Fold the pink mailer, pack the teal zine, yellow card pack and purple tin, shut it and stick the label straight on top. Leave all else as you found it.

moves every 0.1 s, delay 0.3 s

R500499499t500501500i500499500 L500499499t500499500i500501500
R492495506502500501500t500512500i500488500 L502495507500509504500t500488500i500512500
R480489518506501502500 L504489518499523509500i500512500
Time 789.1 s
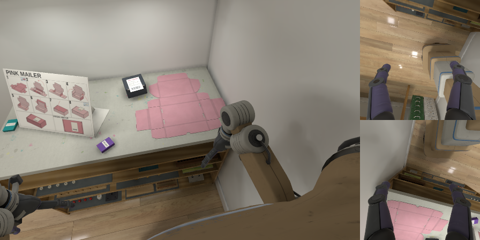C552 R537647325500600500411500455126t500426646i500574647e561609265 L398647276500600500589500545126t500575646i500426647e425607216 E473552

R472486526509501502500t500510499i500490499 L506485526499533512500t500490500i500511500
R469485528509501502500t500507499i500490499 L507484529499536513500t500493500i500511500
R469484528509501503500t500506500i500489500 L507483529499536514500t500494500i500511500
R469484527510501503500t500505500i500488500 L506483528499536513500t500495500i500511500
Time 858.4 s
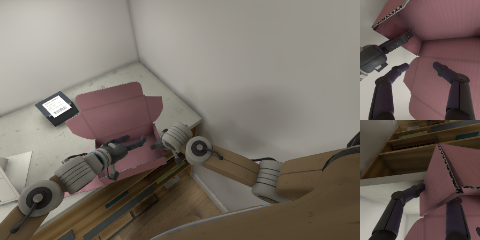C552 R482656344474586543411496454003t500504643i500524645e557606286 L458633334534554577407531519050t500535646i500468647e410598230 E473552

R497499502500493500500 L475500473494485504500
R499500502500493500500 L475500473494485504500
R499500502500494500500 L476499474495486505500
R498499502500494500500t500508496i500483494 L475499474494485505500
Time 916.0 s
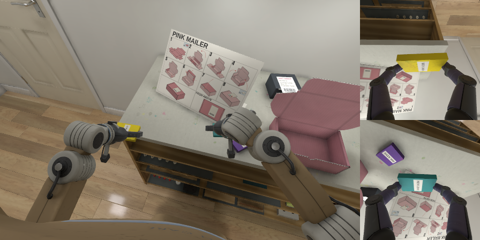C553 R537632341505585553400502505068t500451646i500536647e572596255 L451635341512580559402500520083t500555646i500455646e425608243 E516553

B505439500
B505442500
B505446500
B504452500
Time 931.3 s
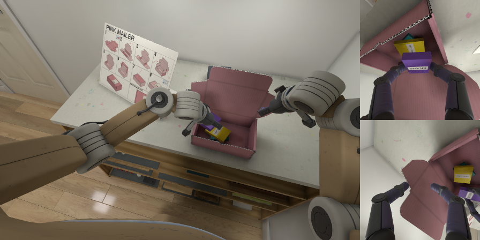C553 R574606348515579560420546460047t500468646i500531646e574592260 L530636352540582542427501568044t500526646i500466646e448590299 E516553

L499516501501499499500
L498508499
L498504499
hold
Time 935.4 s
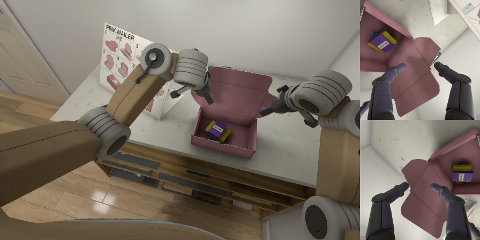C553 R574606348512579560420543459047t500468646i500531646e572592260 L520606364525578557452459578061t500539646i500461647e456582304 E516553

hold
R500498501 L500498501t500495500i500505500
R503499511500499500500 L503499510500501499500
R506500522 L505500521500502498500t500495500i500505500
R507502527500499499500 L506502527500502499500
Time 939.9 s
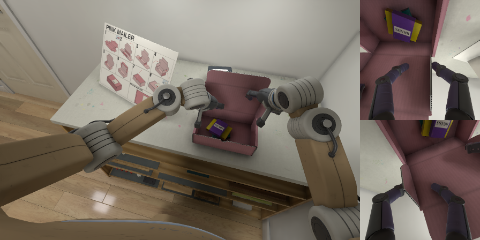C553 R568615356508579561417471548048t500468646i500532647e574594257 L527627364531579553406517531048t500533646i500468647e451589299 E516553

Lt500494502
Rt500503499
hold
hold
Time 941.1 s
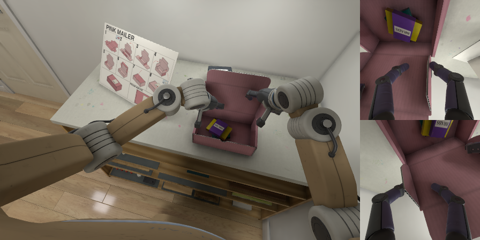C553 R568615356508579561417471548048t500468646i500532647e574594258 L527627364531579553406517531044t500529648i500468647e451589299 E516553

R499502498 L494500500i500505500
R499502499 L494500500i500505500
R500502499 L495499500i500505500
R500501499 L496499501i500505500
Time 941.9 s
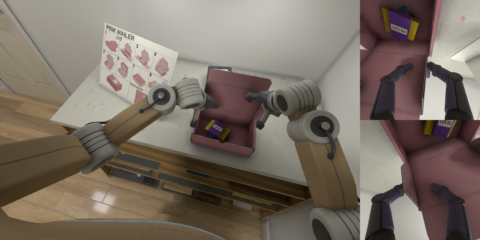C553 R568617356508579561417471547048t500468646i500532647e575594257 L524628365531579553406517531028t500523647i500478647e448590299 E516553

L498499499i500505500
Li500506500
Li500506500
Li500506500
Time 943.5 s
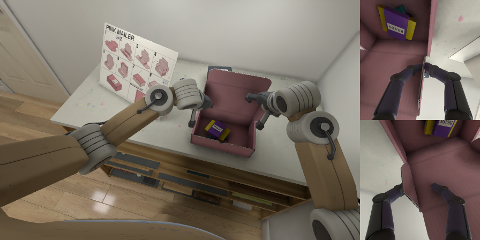C553 R568618355508579561416472547048t500467647i500532647e575595256 L522628365532578554406517531000t500515644i500502642e447591298 E516553

R496508489504497499500t500503499 L499508491512501497500
R496508490504498499500 L498508492512502497500
R497509489504498499500 L498509492512502497500
R497509490504498499500e509504486 L498510493512502498500
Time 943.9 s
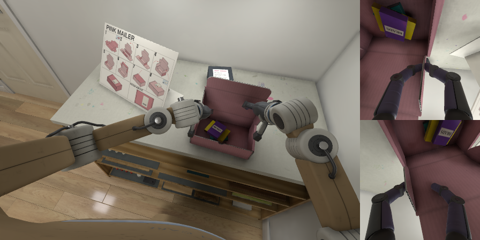C553 R565620349507575566414471542048t500467646i500532647e578598250 L522631362535567566407514534000t500515644i500502642e439591300 E516553

R497510491504497498500e509503487 L498510494513501498500
R497510491504498498500 L498510494513501498500
R497511492504498498500 L498511495513501498500
R497511493504498498500 L498510496512501498500
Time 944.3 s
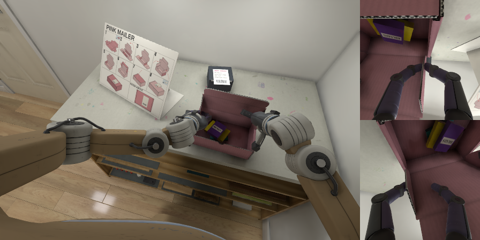C553 R564624346506571570412471538048t500468646i500532647e583601243 L522635360538553575408511539000t500515644i500502642e435589303 E516553

R497511493504498498500t500502500 L498510496512501498500
R498510492504498499500 L499510496512501498500
R498501484501500503500 L500508497
R497491475498502506500 L502506497503500499500
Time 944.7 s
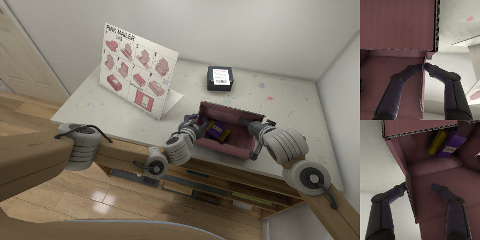C553 R563629343507567574410472533048t500468646i500532647e589601239 L521639359541538583409507541000t500515644i500502642e438591301 E516553

R496486471496502508500t500502500 L502505498
R498487473496502508500 L502505498
R500491482497502505500t500499501
Rt500498500
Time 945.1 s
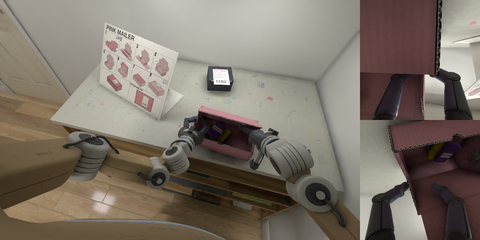C553 R562629335504567574412467534046t500469646i500532647e591602233 L521641358542528586410505542000t500515644i500502642e443594296 E516553

hold
hold
hold
hold
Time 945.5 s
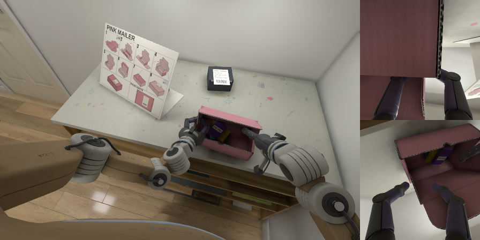C553 R562627329501569572415463537047t500468646i500532647e588605227 L521642359542528586409505542000t500515644i500502642e444594296 E516553

R497494496505502503500 L501507499
R494489493509504506500 L501510499
R494487491510504508500 L500511498
R493487491509504508500
R491483490504505510500
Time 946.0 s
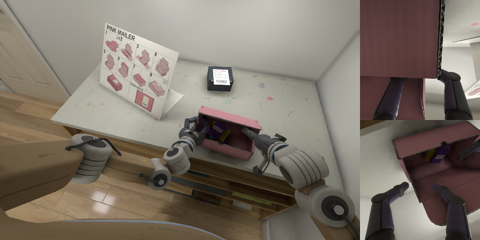C553 R561624329500565576417457536048t500468646i500532647e592603226 L522642359542527587409505542000t500515644i500502642e445595295 E516553

R488478490497506513500
R486476491493506515500
R486475491493507515500
R488476491493508514500
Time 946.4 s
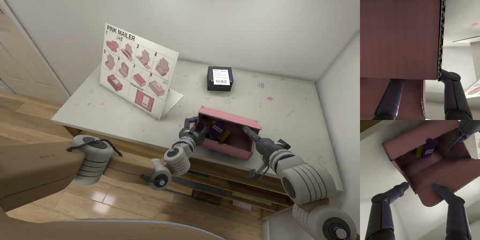C553 R558618325497559581426445538047t500468646i500532647e594603224 L522642359542526587409504542000t500515644i500502642e445595296 E516553

R489476494493509514500e477502517
R490477503494510513500
R493478513496512511500
R495480521497513510500
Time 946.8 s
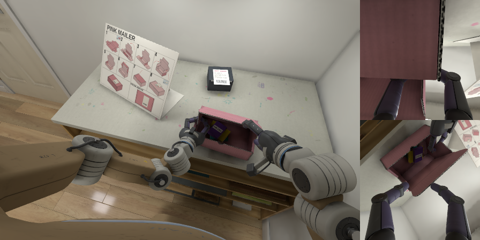C553 R552608321491566575444435551047t500468646i500531647e581607225 L522642359542526587409504542000t500515644i500502642e446595296 E516553

R496481524497514510500
R496480526498514511500
R496483525499513510500
R496494520501511509500
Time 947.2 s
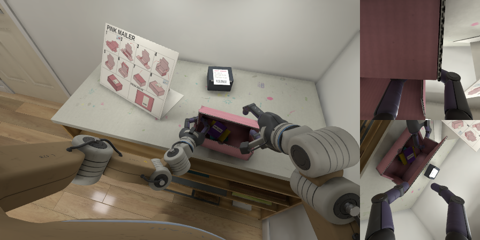C553 R549600327494568573466430563047t500468646i500532647e579604238 L522642359542526587409504542000t500515644i500502642e445595295 E516553

R495506515503508509500
R494512512505507508500
R494514510505508508500
R498516503503509510500
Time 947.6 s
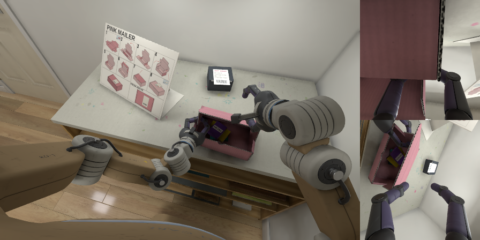C553 R547596336497568573488427567047t500468646i500532647e578599250 L522642359542526587409504542000t500515644i500502642e446595295 E516553

R500518495501510512500
R502519492500509512500
R503521495499509512500
R503523499499508511500t500498501
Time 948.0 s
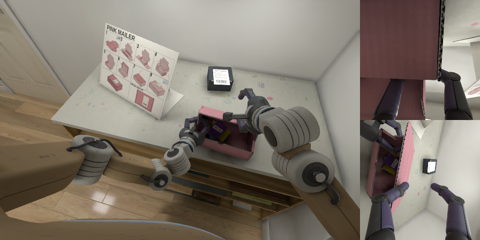C553 R545602339498564577507423564047t500468646i500532647e583598250 L522642359542526587409504542000t500515644i500502642e446595295 E516553

R503523502500505508500t500497501
R504524506499503505500
R505524511498501501500t500490502
R507523516497500499500t500486504
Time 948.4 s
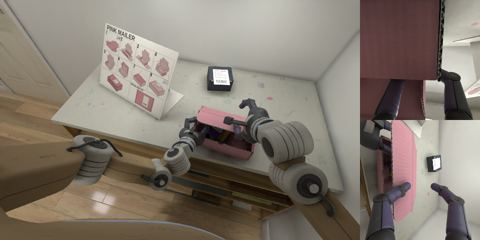C553 R546611338496564577529427562040t500475644i500532647e581602242 L522642359542526587409504542000t500515644i500502642e446595295 E516553

R509522519497500498500t500482505
R509520520496500498500t500481505
R506512519497500498500t500491502
R504506512497500499500t500498501
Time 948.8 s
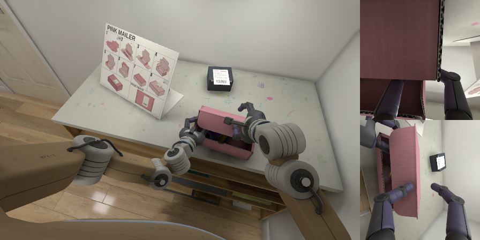C553 R548618342495567574531430565042t500473645i500532647e576604241 L522642360542526587409504542000t500515644i500501643e446595296 E516553

R502502505498500499500t500503500
R500501497499500500500t500507499
R498502493498499500500t500509499
R497503491495499500500t500509499
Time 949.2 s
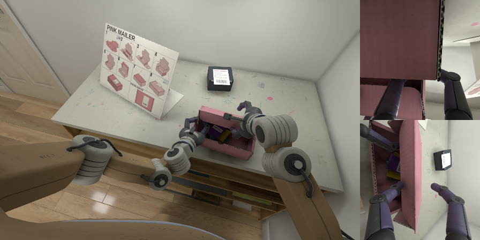C553 R550623347496571570530433568059t500456648i500532647e571603244 L522642359542526587409504542000t500515644i500501642e446595295 E516553

R497504491492500500500t500509499
R497504492491500500500t500508499
R497504493490500500500t500506499
R498502495493499499500t500504499
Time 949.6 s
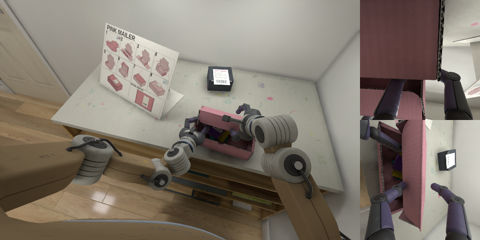C553 R548624344496575566530437572052t500463647i500532647e570603244 L522642359542526587409504542000t500515644i500501642e446595295 E516553

hold
hold
hold
Rt500499500 L500505498498500501500t500488495i500516491
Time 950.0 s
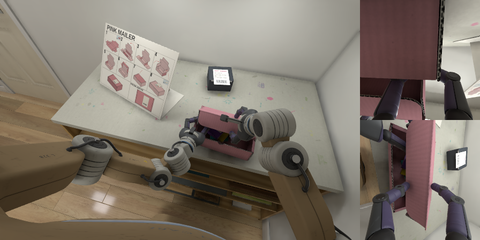C553 R547626341496582558529446579045t500470646i500532647e567602246 L522642359542526587409504542000t500515644i500501642e446595295 E516553

L499500498499500500500t500499500i500501500
L499499498500500500500t500502500i500498500
Rt500499500 L499497496t500504500i500496500
L494494483t500509500i500484501
L489491469499501499500t500510501i500481503
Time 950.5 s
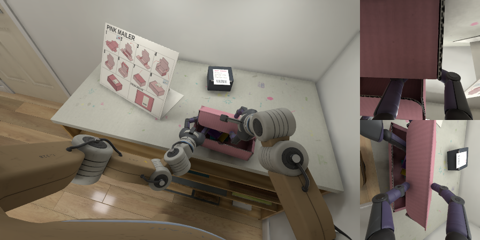C553 R547626340496582557529446579046t500469645i500532647e567602246 L522642358542527587409504542000t500516644i500501643e445595295 E516553

Rt500499501 L485490462498502500500t500509501
R500500498501500501500 L482490463496504501500t500504501i500491502e477499505
R501504494508499502500 L480490465493505501500t500497500e471496507
R502507490513497504500i500498499 L480489469490506501500t500493500e465496504
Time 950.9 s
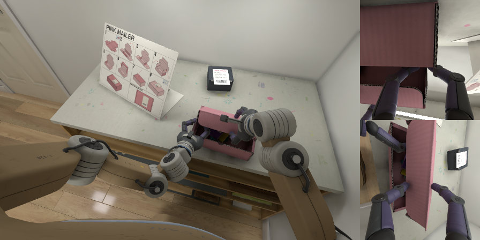C553 R547626340496582557529446579047t500469645i500532647e567602245 L519640351542527586410504543020t500525645i500488644e441596294 E516553

R502510489510497504500 L483488478488506502500t500493500e464491508
R500513492 L486488488486506502500
R499514497498502500500t500502499i500497499 L489488498485505502500
R500513500494504499500t500506499i500493499 L492489504484504503500
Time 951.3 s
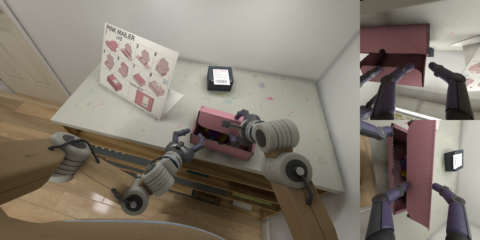C553 R547627338492576565529440574050t500468646i500535647e566605238 L511636336548537580413508549029t500525646i500480646e429595296 E516553

R499510501490504497500t500507499i500490499 L494489506485503503500
R499508500487504495500t500507499 L494490506487503503500
R499505500486505494500 L494490505488503502500
R498504500486505493500i500495500 L492491506487503503500
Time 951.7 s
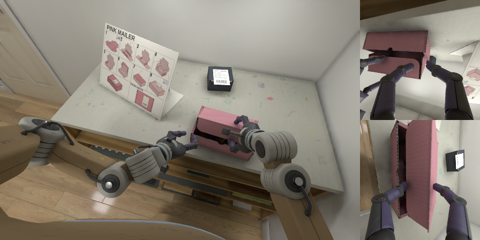C553 R547632337492576565531440574051t500467646i500535646e566606235 L507633334552554566416516552025t500521646i500480646e416586304 E516553

R498503500485505492500 L491493507487503503500
R499502500484505491500t500503499i500497500 L492496505490502503500
R499502499484504491500t500502499i500498500
R499501499489503494500t500501500i500499500
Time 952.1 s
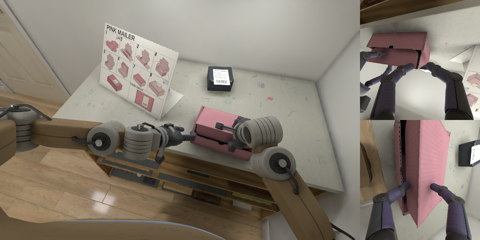C553 R547635337503587550532452582043t500470646i500530646e569601247 L505629336552567553418523552025t500521646i500480646e408580306 E516553

Rt500501500i500501500
R501499498t500501500
Ri500501501
hold
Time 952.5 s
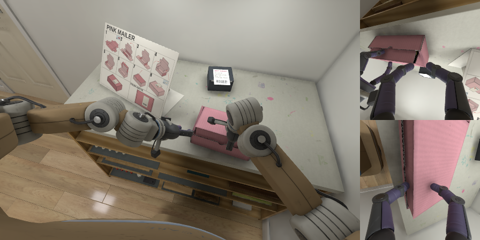C553 R546636336516594531532465588045t500469646i500531646e567594258 L503628337551572547418525551025t500521646i500480646e408577308 E516553

R501499499i500501501
Rt500501500
Rt500500499 L501499499
Rt500499500 L502499499
hold
Rt500502500i500497499
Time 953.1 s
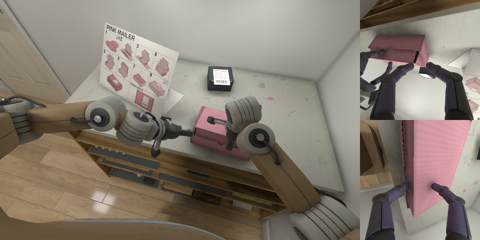C553 R546636336516594530532466588047t500469646i500533647e566594258 L503628337551572546418525551025t500521646i500480646e408577308 E516553

Rt500504500i500496499
hold
R500497498500500499500t500501500i500498500
R499493497501501497500t500499500i500501501
R499492495503500498500t500497500i500503501
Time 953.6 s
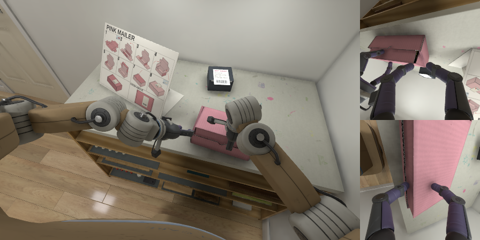C553 R546636336516594530532466588046t500469646i500532646e566594258 L503629337551572546418525551025t500521646i500480646e408578308 E516553

R499495492504498504500i500502500
R499498490506497509500
R500499490507497510500t500499500
R499498491507496511500t500499500
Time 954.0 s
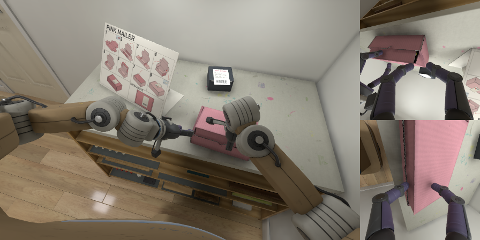C553 R546634335518593533531463588049t500468646i500533647e568594258 L503629337551572546418525551025t500521646i500480646e408577308 E516553

R498498491506495512500
R499502492505497509500
R500509494504499504500
R500513496503499501500
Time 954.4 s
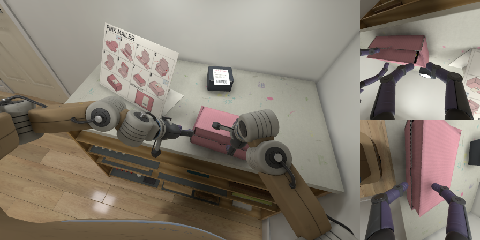C553 R544634332501591542533460586050t500466646i500533647e568600248 L503629337551572546418525551025t500521646i500480646e408578308 E516553

R500515495503499500500
R500516495
R500515496502499500500
R500513497
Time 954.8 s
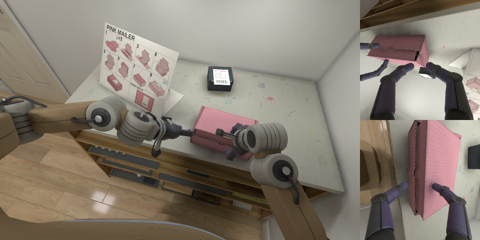C553 R544639330494588547533457584052t500466646i500535647e564605238 L503629338551572546418525551025t500521646i500480646e408578308 E516553

R501511497
R501508498i500498500
R500504498i500497500
R500496498
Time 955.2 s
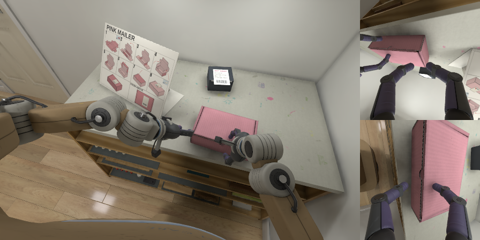C553 R544644329493587549532455584053t500466646i500535647e564605236 L503629338551572546418525551025t500521646i500480646e408578308 E516553

R500487499i500496500
R500478500500500501500
R500476499i500499500
R507477504501500498500i500501500
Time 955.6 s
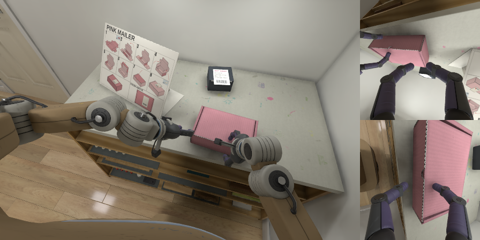C553 R544644329494587549532455584052t500466646i500534647e564606235 L503629338551572546418525551025t500521646i500480646e408577308 E516553

R518480514504502493500
R526484520506503489500
R529484523507504488500
R530484523509503489500
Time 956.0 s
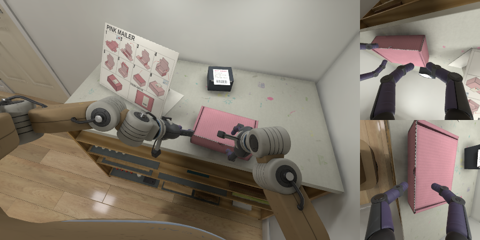C553 R546635330495586550531454583050t500466646i500533647e566605238 L503628338551572546418525551025t500521646i500480646e408578308 E516553

R532485522511501490500
R532487520513499492500
R531490518516497495500
R531492516518495497500 L500499499
